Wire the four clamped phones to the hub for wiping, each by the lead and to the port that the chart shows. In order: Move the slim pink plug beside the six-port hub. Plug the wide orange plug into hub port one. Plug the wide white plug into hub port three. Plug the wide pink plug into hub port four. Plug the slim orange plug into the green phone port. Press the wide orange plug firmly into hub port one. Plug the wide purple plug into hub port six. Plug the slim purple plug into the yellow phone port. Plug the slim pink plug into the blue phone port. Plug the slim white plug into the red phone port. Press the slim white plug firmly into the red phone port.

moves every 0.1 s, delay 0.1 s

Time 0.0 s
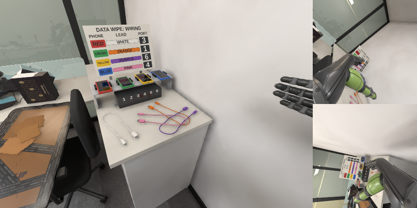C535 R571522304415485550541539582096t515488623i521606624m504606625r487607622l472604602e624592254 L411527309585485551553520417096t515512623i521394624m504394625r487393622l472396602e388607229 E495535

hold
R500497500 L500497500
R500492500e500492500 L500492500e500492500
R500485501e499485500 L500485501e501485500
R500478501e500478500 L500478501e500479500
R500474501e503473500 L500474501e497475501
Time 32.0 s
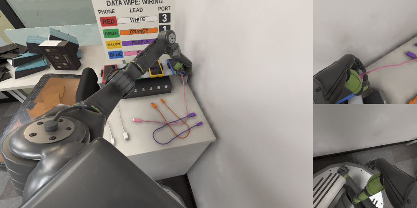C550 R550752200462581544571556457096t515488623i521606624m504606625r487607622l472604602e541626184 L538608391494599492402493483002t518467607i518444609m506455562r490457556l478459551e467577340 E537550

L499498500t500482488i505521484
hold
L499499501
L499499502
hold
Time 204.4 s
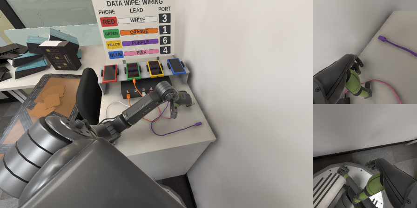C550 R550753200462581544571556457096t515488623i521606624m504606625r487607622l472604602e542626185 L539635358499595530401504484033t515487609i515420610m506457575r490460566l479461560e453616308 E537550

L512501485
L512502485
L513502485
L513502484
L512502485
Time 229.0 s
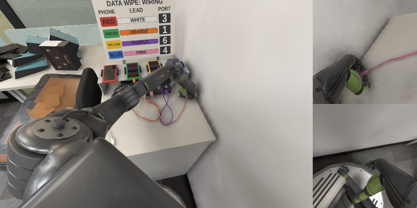C550 R550753200462581544571556457096t515488623i521606624m504606625r487607622l472604602e542626185 L548637376499600501403498525009t517471606i518436606m506457573r490460565l479461559e471590334 E537550

Lr500500501
Li499496502
hold
Li499498502
hold
L500501499t500495499i500503501
L500503499500501500500i500505500
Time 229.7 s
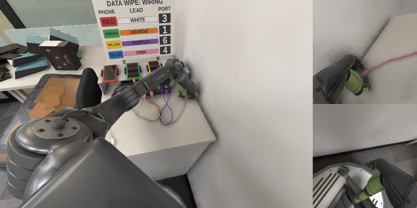C550 R550753200462581544571556457096t515488623i521606624m504606625r487607622l472604602e542626185 L548636376499600501403499525013t517473607i517432608m506457574r490460566l478461559e471590334 E537550

L500504499t500496500
Li500505500
Li500504500
Lt500499500i500504501
Lt500498500i500504501
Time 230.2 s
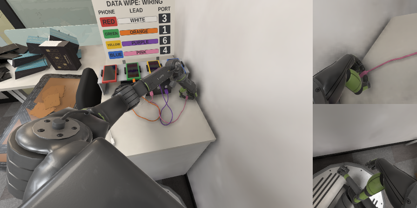C550 R550753200462581544571556457096t515488623i521606624m504606625r487607622l472604602e542626185 L548637376499600501404499526004t517467606i518439607m506457574r490460566l478461559e472590334 E537550

L498503499t500497500i500504501
Lt500497500i500504501
Lt501498498i501503498m500500499
Lt502490494i502509494m500500497r500500498l501499498
Lt502484490i503515490r500500497
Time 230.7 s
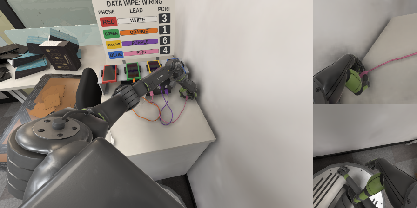C550 R550753200462581544571556457096t515488623i521606624m504606625r487607622l472604602e542626185 L548637376499600501403499526002t518466606i518441607m506457574r490460566l478461559e472590334 E537550

L498503500t502482489i503516490m500500497l501500497
Lt502482489i503517490m500500497r500500497l500500498
Lm500500497r500500497l500500498
Lm500500497l500500498
Lt502482489m500500497r500500497l501499498
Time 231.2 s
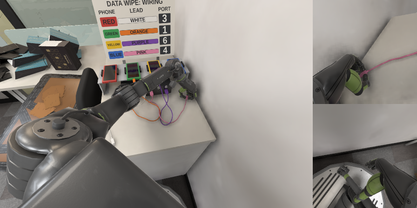C550 R550753200462581544571556457096t515488623i521606624m504606625r487607622l472604602e542626185 L548637376499600501404499526001t518465606i519441607m506457569r490460561l479460555e472590334 E537550

hold
Li503518490m500500497r500499497l500499498
hold
L498499499
L498494500m500499498r500499498l500499498
L499484500
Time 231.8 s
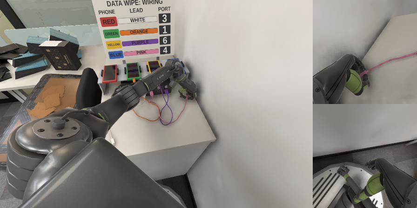C550 R550753200462581544571556457096t515488623i521606624m504606625r487607622l472604602e542626185 L548636376499600501404499526001t518465606i519442608m506457565r490459558l479459553e471590334 E537550

L500472499
L498460499500497500500i504518488m500499499r499499499
L496450499500494500500
L492448501500488501500
L487454506499481501500
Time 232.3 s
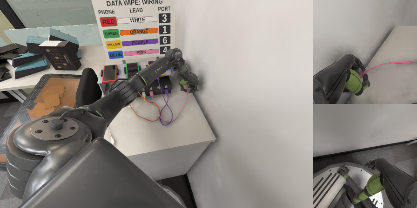C550 R550753200462581544571556457096t515488623i521606624m504606625r487607622l472604602e542626185 L546617376499600501402499520002t518465606i518442608m506455563r490458556l478458551e466584337 E537550

L482472516499476501500
L481490526499475500500
L486501528499483500500
L492505524499492500500
L497504513500497500500
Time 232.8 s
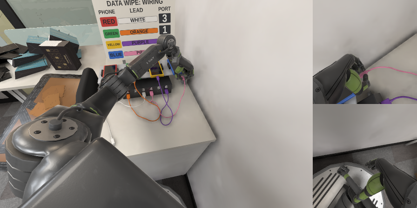C550 R550753200462581544571556457096t515488623i521606624m504606625r487607622l472604602e542626185 L539608386498600499401498484002t518465606i518442608m506455563r490458556l478458551e461581339 E537550

L499501504
L500499499
hold
hold
hold
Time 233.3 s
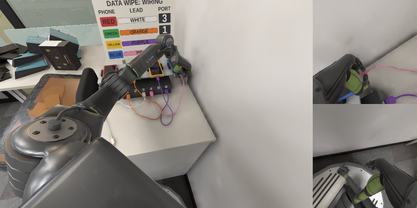C550 R550753200462581544571556457096t515488623i521606624m504606625r487607622l472604602e542626185 L538609390498600498402498482002t518465606i518442608m506455563r490458556l478458551e462580339 E537550

L500498499502502498500
L500496500503504497500
L499496500502504497500
L499497500502503497500
L499498500
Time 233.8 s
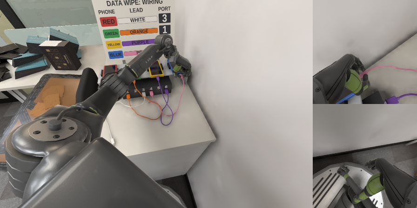C550 R550753200462581544571556457096t515488623i521606624m504606625r487607622l472604602e542626184 L538609390502600501401502486002t518465606i518442608m506455563r490458556l478458551e460581339 E537550

hold
hold
hold
L501499499500500501500
L501499500500500503500
L501499500500499504500
